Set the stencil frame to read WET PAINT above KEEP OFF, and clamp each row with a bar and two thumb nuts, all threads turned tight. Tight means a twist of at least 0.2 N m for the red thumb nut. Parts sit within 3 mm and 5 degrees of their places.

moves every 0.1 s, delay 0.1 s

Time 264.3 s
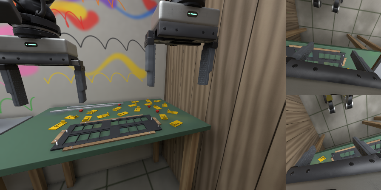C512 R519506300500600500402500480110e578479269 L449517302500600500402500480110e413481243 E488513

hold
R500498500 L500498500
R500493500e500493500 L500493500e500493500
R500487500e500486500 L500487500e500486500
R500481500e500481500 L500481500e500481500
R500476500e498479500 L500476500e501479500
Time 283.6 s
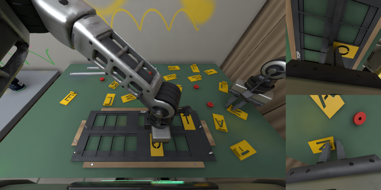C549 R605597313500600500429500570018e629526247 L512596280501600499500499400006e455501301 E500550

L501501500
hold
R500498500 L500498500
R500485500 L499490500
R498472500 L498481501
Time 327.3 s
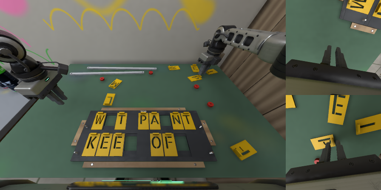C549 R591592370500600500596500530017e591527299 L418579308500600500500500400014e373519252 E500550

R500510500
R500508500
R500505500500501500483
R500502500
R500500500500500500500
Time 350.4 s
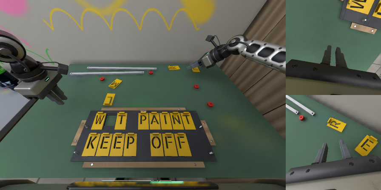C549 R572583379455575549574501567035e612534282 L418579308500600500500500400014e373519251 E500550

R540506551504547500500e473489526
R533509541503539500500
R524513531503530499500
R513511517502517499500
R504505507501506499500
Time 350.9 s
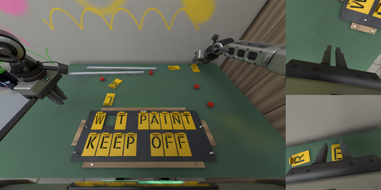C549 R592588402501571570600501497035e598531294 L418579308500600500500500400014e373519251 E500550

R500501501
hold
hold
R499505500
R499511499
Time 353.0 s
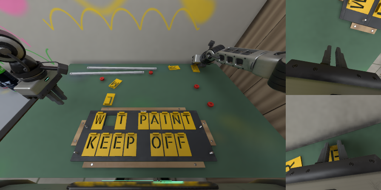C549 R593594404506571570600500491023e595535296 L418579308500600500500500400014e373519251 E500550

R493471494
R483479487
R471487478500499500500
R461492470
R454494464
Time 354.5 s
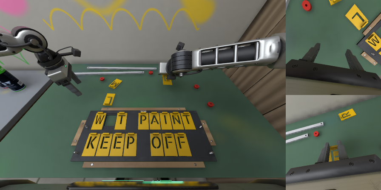C549 R529579355503571571600500496023e596519295 L426581332514599508548500412089e379515265 E500550

R448502461e457501520 L520506567510461490500e523498534
R448503461499499500500e451501519 L519506567512461492500e527496534
R448503460e448504516 L518505567513461493500e531498535
R448504460500499500500e444507512 L516505564513463494500e535500535
R448505461500498500500e442508508 L514505560513465496500
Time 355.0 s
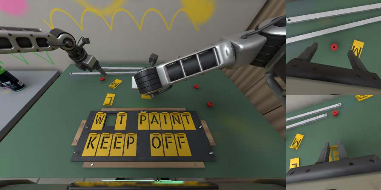C549 R505581336502571571600500497023e572521305 L435585363515593534591500459090e393514284 E500550

R449505461 L511509549511471498500
R449505460 L508513536509479500500
R450505462500499500500 L504510520506488500500
R453506464500498500500 L501504508
R462509471
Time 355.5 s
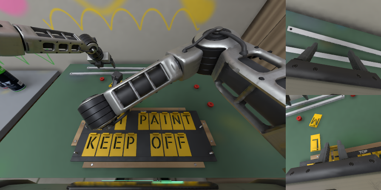C549 R477583315501571571600500499023e540527306 L441589386499585553600500503090e410517297 E500550

R472514479 L500500500500500501500
R485517489
R495517495
R500512499
hold
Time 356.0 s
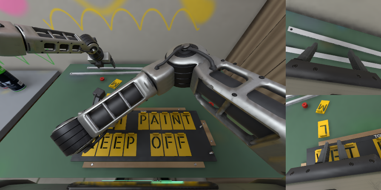C549 R465591305500571571600500500023e525533301 L441589386498585553600500504090e410517298 E500550

hold
hold
R500502500497500496500 L500507500
R500505500495500493500 L499514500
R500506500496500495500 L499516500
R500504500 L500512500
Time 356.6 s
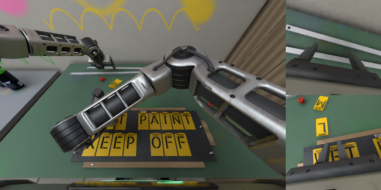C549 R465593305505574568600494500023e524534300 L441593386498585553600500504090e411518298 E500550

R499503501 L501508500
R498502502 L500505500
R499501501502500503500 L500503497
R500501500504500506500 L500501493
R500502500504500505500 L500500489e489503495
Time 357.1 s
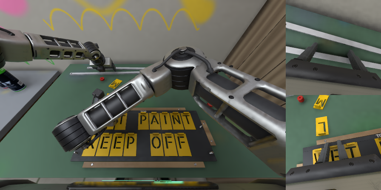C549 R464594305504573568600495501023e524534300 L441597386498585553600500504090e411520299 E500550

R500502500502500503510 L500500486e485504492
R500502500501500501509 L500501483e486501492
R501501500 L501501482
L501501482
L500501484
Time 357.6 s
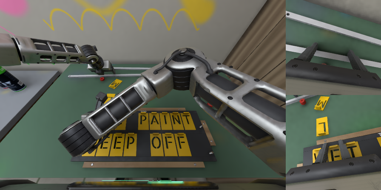C549 R465595305499571571600500501032e525535301 L441597377498585553600500504090e404520295 E500550

L501500488
L500500491
L500499497
R500497500 L500498502
R500485500 L500496503
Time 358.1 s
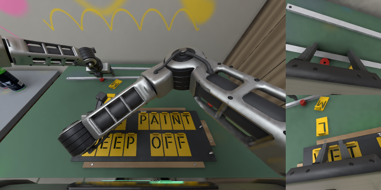C549 R465595305500571571600500501032e525535301 L441596373498585553600500504090e401519293 E500550

R502473500 L500494501
R511473500498500500500 L500481500
R523480501495500500500 L502470502
R539487502492500500500e539481513 L508471509e500492498
R551492502490500500500e551476512 L514480518500501500500e517492510
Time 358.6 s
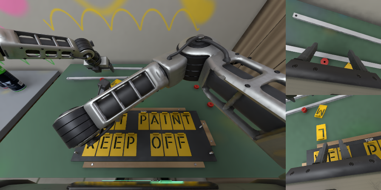C549 R472584305499574567600500501032e531530303 L442587374498585553600500504090e401516292 E500550

R559495502489501500500e562481509 L523490529500502500500
R564496502488501499500e571493504 L531494538500503500500
R565495502488500499500e579495497 L534499541
R565497502487500500500e583498487 L533503541500502500500
R565499502487500500500e583498476 L528509533500502500500
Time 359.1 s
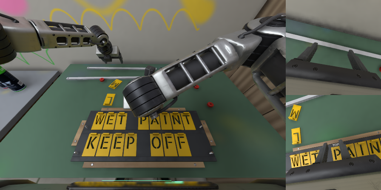C549 R504580306499586551600500501032e565522306 L456583391500585553600500500090e417517301 E500550

R565500501487500499500e582503466 L520513524501502500500
R565499501487500499500e576507456 L510511512
R565498501488501499500e568506449
R565498501488501500500e559502442
R565497501487500500500 L499501500
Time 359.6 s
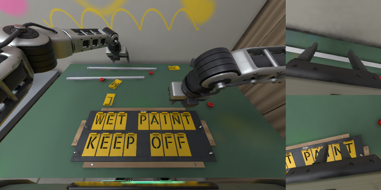C549 R538580307500595530600500500032e607524287 L463587400501585553600500498090e433526306 E500550

R565496502487500499500
R564496502488500499500
R561497502489500499500
R557497501489500499500
R545498501491500499500
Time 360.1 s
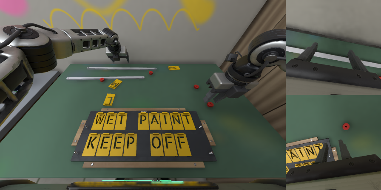C549 R568578308499600510600501500032e626526258 L463587400501585553600500498090e433526306 E500550

R532498501494500500500
R517499501
R506500500499500499500
hold
hold
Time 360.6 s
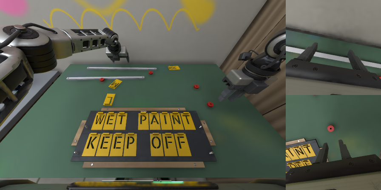C549 R583577308500600500600500500032e628527251 L463587400501585553600500498090e433526306 E500550

L500509500
L500518500
L500521500
L500516501
L501511500
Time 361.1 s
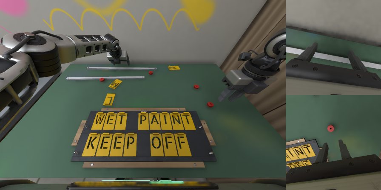C549 R583577308500600500600500500032e628527252 L463594400501585553600500498090e434529306 E500550

L500508499
L500504497
L500501493
L500499489
L499500485
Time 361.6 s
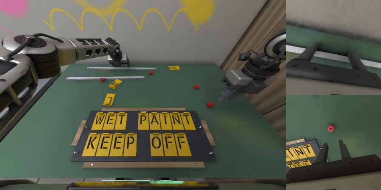C549 R583577308500600500600500500032e628527252 L463597398501585553600500498090e433530306 E500550

L499500482
L499500481
L499500480
L500501480
L500501481
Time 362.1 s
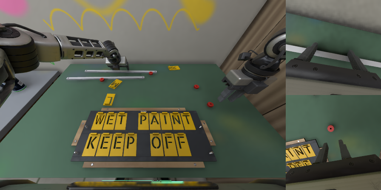C549 R583577308500600500600500500032e628527252 L462596388501584553600500498090e424524304 E500550

L500501481
L499501482
L500501483
L500501487
L500500491
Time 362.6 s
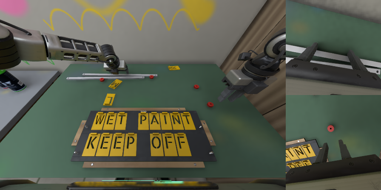C549 R583577308500600500600500500032e628527252 L462597379501585553600500498090e418520302 E500550

L499499497
L500498501
L500497502
L501494501
L500481501
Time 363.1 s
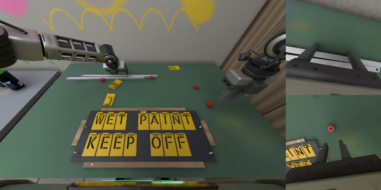C549 R583577308500600500600500500032e628527252 L462596378501585553600500498090e416520301 E500550

L499470499
L494471490497500500500e490479491
L486480478495500501500
L477488465492500500500
L470493454489500500500
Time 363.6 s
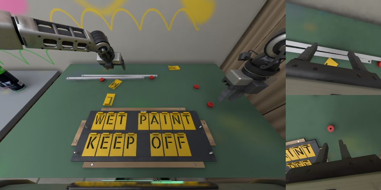C549 R583577308500600500600500500032e628527252 L458584372501587549600500498090e412512297 E500550

L466494447487500500500
L464495443486500501500
L462495441486500501500e463496463
L462495440486500500500e465499460
L463495440486500500500e465510458
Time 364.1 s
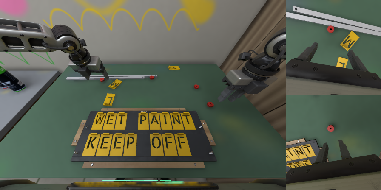C549 R583577308500600500600500500032e628527252 L442581346500595530600500498090e392508281 E500550

L463495441485500501500e467518457
L464495444486500501500e473519458
L467495448487500500500e478516458
L474496458489500500500
L481498470492500501500
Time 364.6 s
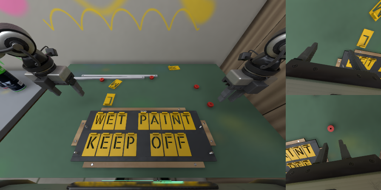C549 R583577308500600500600500500032e628527252 L423577316501600507600500498090e376515258 E500550

L489499485
L496500495
hold
L500500500499499500500
hold
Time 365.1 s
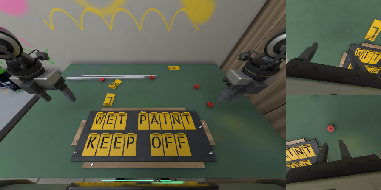C549 R583577308500600500600500500032e628527252 L418577308500600501600500497090e373519251 E500550

hold
R492501508500494500500
R483503518500487500500
R473505529500480500500e486493538
R466507536500475500497
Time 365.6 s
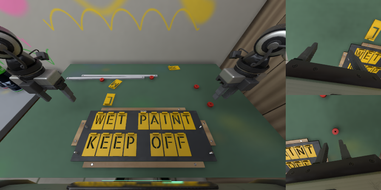C549 R578578313500600500599500513032e626526257 L418577308500600500600500498090e373518251 E500550

R460507541500471500500
R457508544500469500500
R456507546501468500500
R455508546501468501500
R456508546501468501500
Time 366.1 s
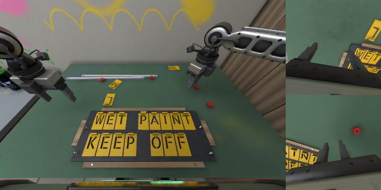C549 R557582336501600499578500563029e610525283 L418577308500600500600500498090e373518252 E500550

R456508546501468500500
R456508545501468500500
R457508545501469500500
R460507542501471501500
R464507538501473501500
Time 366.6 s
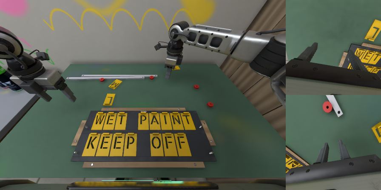C549 R533586359500600499531501595029e582528303 L418577308500600500600500498090e373518252 E500550

R471510531501478500500
R478514524501483500500
R487511515501490500500
hold
R501501502
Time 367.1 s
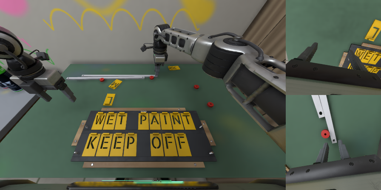C549 R521591372500600499500501600029e553532307 L418577308500600500600500498090e373518251 E500550

hold
hold
R500506500
R501512500
R501514500
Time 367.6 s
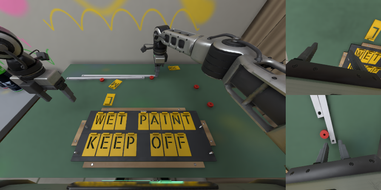C549 R521593372500600500500500600029e553532307 L418577308500600500600500498090e373518252 E500550

R501512501
R500510500
R500506500500500500471
R500503500
hold
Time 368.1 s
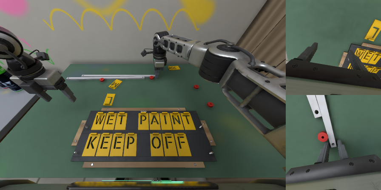C549 R522598372500600500500500600016e552535307 L418577308500600500600500498090e373518251 E500550

R500501500
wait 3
R506501500
R515501501
R527501502
R535501502
R541501501
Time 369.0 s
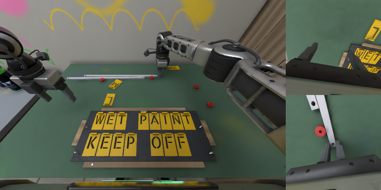C549 R527598372500600500500500600016e557535307 L418577308500600500600500498090e373519252 E500550

R545501500
R546501500
R546501500
R546501500
R547501500
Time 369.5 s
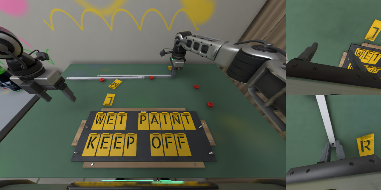C549 R549598373500600500500500600016e574535305 L418577308500600500600500498090e373519252 E500550

R546501500
R545501500
R543501500
R540501500
R533501500
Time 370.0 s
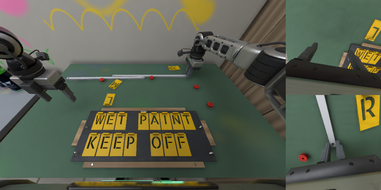C549 R571598373500600500500500600016e584535302 L418577308500600500600500498090e373519252 E500550

R524501500
R514501500
R506501500500500499512
hold
hold
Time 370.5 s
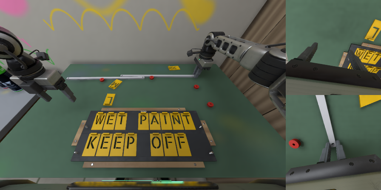C549 R584598372500600500500500600028e586535301 L418577308500600500600500498090e373519252 E500550

hold
hold
R499497501
R500494501
R500483500
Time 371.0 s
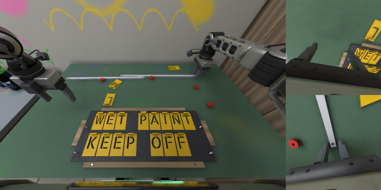C549 R584598373500600500500500600028e586535301 L418577308500600500600500498090e373518251 E500550

R499471500
R491469500
R480478500500500500503
R466487500
R454492500
